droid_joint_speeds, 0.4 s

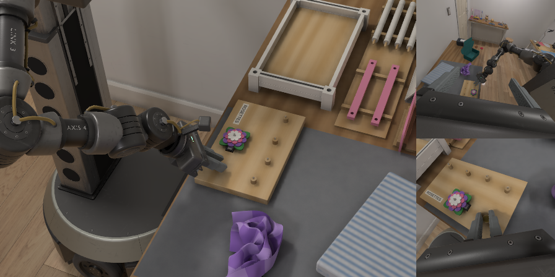R joints 54 64 -97 116 -12 -25 -108, 472 -278 839, 51 42 -75, 63 -77 0, 15. L joints 100 28 -47 105 -66 26 -81, 452 -2 1402, -4 -89 -45, -100 6 -2, 110. Torso joints 791. Camera 888 -1158 1994, -30 60 -74, 92 39 -5

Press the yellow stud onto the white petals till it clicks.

[0.13, -0.04, 0.06, 0.19, -0.22, -0.19, 0.21, 1.00, 0.00, 0.00, 0.00, 0.00, 0.00, 0.00, 0.00, 0.00, 0.000]
